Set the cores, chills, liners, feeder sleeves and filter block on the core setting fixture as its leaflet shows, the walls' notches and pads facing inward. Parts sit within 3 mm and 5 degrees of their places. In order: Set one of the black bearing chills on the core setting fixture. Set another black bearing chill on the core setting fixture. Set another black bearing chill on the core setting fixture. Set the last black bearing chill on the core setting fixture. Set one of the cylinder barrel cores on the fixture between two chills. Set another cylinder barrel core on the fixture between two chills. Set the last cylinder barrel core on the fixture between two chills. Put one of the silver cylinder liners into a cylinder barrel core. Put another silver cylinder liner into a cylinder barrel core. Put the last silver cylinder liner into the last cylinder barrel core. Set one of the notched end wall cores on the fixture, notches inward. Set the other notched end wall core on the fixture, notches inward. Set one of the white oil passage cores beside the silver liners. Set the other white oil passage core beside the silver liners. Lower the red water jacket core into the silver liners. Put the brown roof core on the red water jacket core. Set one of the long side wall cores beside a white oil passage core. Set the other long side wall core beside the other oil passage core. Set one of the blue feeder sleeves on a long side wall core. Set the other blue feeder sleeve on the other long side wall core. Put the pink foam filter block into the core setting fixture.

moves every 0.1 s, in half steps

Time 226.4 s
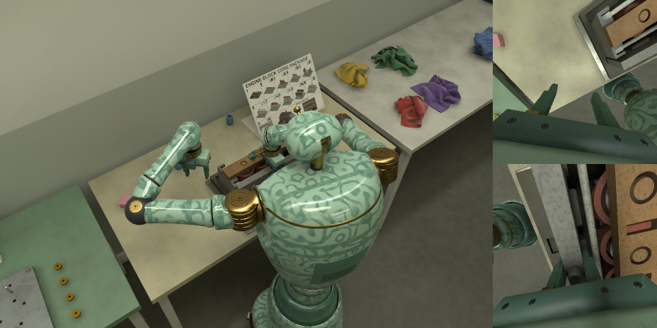C549 R518816511499600498444501583028e589769530 L449779478499600499598500482064e414746419

R504504498502500500500e502504500
R502506500e500506498
R502506498e502506498
R500508498e500506498
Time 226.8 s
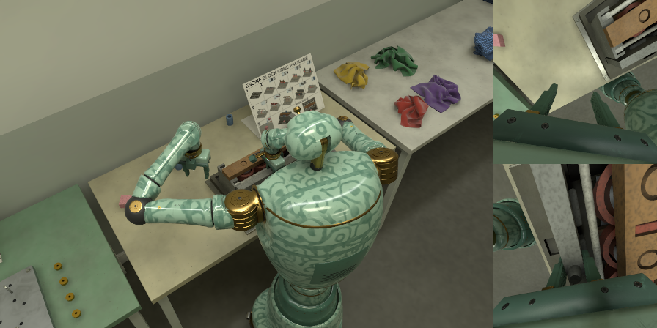C549 R518820511498600500444499583028e589772529 L449779478499600499598500482064e414746419

R501510496e500506498
R502502498e500502500
Re500494502
Re500494502
Re500492502
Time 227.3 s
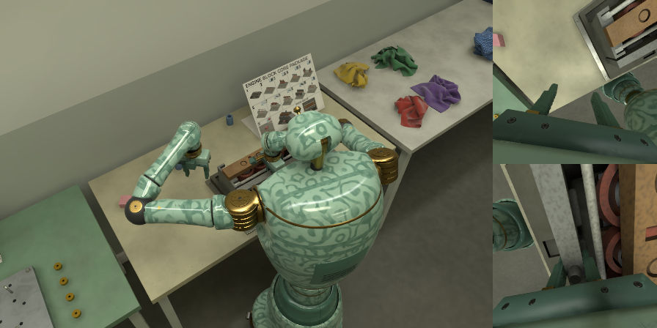C549 R518823511498600500444499583028e589774529 L449779478499600499598500482064e414746419

Re499492504
Re499492504
R502502500500500500515e500492502
R502502500500500500508e500492502
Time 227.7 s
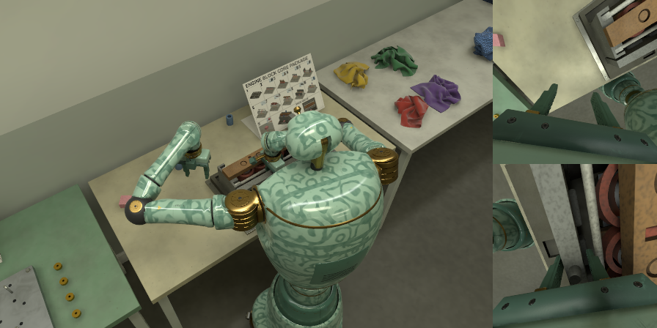C549 R518823511498600500444499583041e589774529 L449779478499600499598500482064e414746419

R502498500e500496502
R502482500e499488506
R500460500e495470511
R502438498e494454513
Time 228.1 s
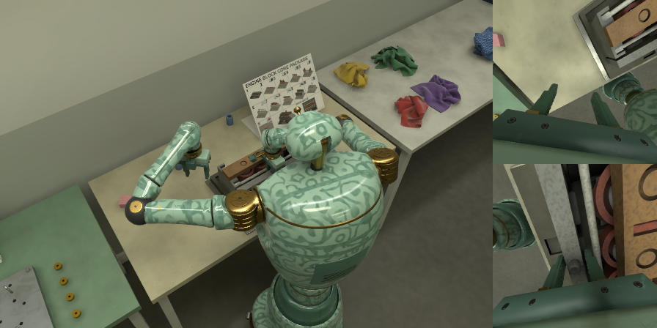C549 R518817511498600500444499583036e589770530 L449779478499600499598500482064e414746419

R504422500
R523418509500506500500
R547420518500512500500
R568430526500516498500
